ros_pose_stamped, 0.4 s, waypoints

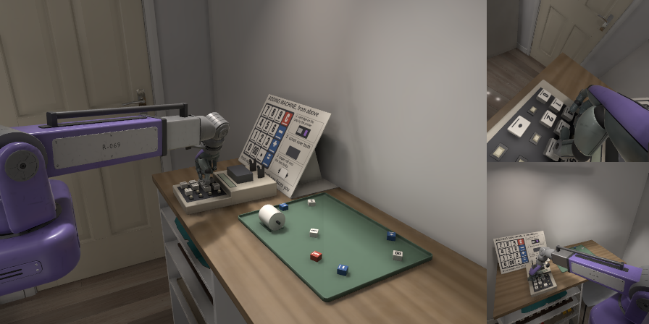R 554 336 46, -8 -12 -99, 7 99 -13, 14, tips 17 24 104, 18 70 101, 6 36 86, -8 32 78, -18 32 69. Base. Camera 163 -818 558, 40 85 -34, 90 -44 -4
pose: {position: {x: 0.5537, y: 0.3355, z: 0.0463}, orientation: {x: -0.036, y: -0.997, z: 0.064, w: 0.037}}
gripper: {position: 0.0139}
thumb: {thumb_x: 0.0171, thumb_y: 0.0239, thumb_z: 0.1041}
index: {index_x: 0.0181, index_y: 0.0695, index_z: 0.1013}
middle: {middle_x: 0.0063, middle_y: 0.0362, middle_z: 0.0859}
ring: {ring_x: -0.0084, ring_y: 0.0316, ring_z: 0.0781}
little: {little_x: -0.0177, little_y: 0.0324, little_z: 0.0694}
base: {forward: 0.0000, left: 0.0000, turn_left: 0.000}

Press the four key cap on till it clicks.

pose: {position: {x: 0.5528, y: 0.3331, z: 0.0486}, orientation: {x: -0.036, y: -0.996, z: 0.065, w: 0.039}}
gripper: {position: 0.0150}
thumb: {thumb_x: 0.0170, thumb_y: 0.0239, thumb_z: 0.1041}
index: {index_x: 0.0161, index_y: 0.0726, index_z: 0.1079}
middle: {middle_x: 0.0062, middle_y: 0.0364, middle_z: 0.0862}
ring: {ring_x: -0.0086, ring_y: 0.0310, ring_z: 0.0771}
little: {little_x: -0.0176, little_y: 0.0328, little_z: 0.0709}
base: {forward: 0.0002, left: -0.0004, turn_left: 0.000}
